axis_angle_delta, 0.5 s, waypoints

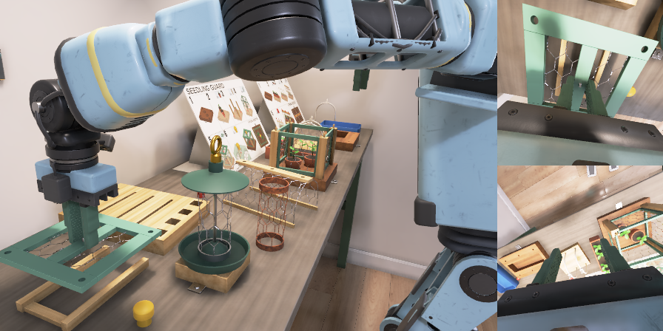R 330 -290 1122, 0 -1 -100, -1 100 -1, 66. L 456 605 932, 0 0 -100, -98 -20 0, 21. Base. Camera -22 870 1225, 52 -79 -32, -83 -56 4

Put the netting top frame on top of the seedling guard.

right position: 0.0 0.0 0.0
left position: 0.3 -1.4 12.1; rotation: -0.08 0.21 -0.98 2.0; gripper: 0.0
base: 0.0 0.0 0.0
